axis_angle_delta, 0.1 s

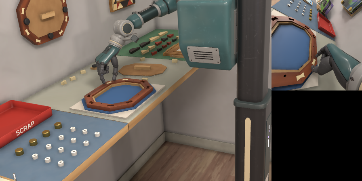R 506 -23 44, 2 4 -100, 36 93 4, 22, tips 15 20 124, 15 71 126, 6 43 70, -10 40 62, -22 39 56. Base. Camera -379 1159 577, 50 -78 -38, -86 -50 -9

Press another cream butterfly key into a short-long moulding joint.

position: -0.1 0.0 0.2; gripper: 2.3; thumb: 0.1 -0.1 0.0; index: 0.0 0.0 -0.1; middle: 0.0 0.0 0.2; ring: 0.0 0.0 0.1; little: 0.0 0.1 0.3
base: 0.0 0.0 0.0
